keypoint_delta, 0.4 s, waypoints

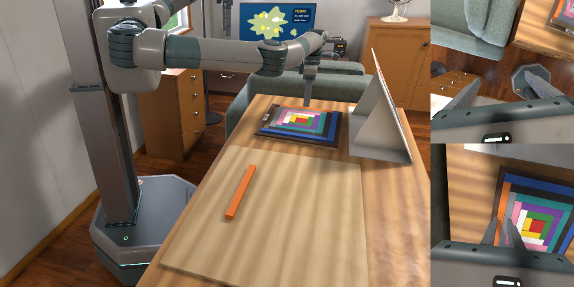R 370 536 1224, 0 100 0, -33 0 -95, 27. L 45 303 1571, 0 100 0, 7 0 -100, 128. Base. Camera 595, -2 51 86, 100 3 0

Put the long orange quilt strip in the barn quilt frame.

R421474370481500506517499489 L500500499499500501499499501 B500500500
